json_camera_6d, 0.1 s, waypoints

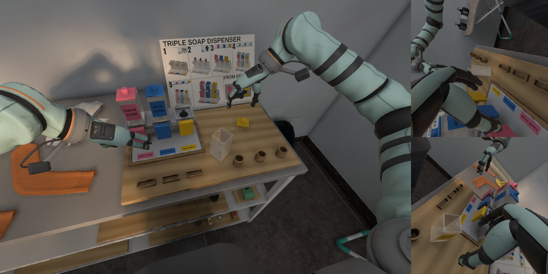R 106 -97 484, -3 64 76, -99 8 -10, 40, tips 12 3 105, 13 76 105, 5 36 62. L -188 19 413, -3 24 97, -100 1 -3, 67, tips 12 1 104, 20 -79 105, 6 -79 106. Base. Head -14 43. Camera 1365, 3 -64 -77
{"right": {"position": [0.106, -0.097, 0.484], "rotation": [0.128, 0.761, -0.636, -0.991, 0.081, -0.103], "gripper": 0.040, "thumb": [0.012, 0.003, 0.105], "index": [0.013, 0.076, 0.105], "middle": [0.005, 0.036, 0.062]}, "left": {"position": [-0.188, 0.019, 0.413], "rotation": [0.016, 0.971, -0.238, -0.999, 0.009, -0.033], "gripper": 0.067, "thumb": [0.012, 0.001, 0.104], "index": [0.020, -0.079, 0.105], "middle": [0.006, -0.079, 0.106]}, "base": [0.000, 0.000, 0.000], "head": [-0.244, 0.749]}

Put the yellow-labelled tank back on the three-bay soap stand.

{"right": {"position": [0.083, -0.065, 0.494], "rotation": [0.440, 0.694, -0.569, -0.898, 0.321, -0.302], "gripper": 0.040, "thumb": [0.013, 0.003, 0.105], "index": [0.013, 0.076, 0.105], "middle": [0.005, 0.036, 0.063]}, "left": {"position": [-0.261, 0.025, 0.388], "rotation": [0.263, 0.876, -0.404, -0.961, 0.200, -0.193], "gripper": 0.067, "thumb": [0.013, 0.001, 0.104], "index": [0.020, -0.078, 0.105], "middle": [0.006, -0.080, 0.106]}, "base": [0.000, 0.000, 0.000], "head": [-0.240, 0.767]}
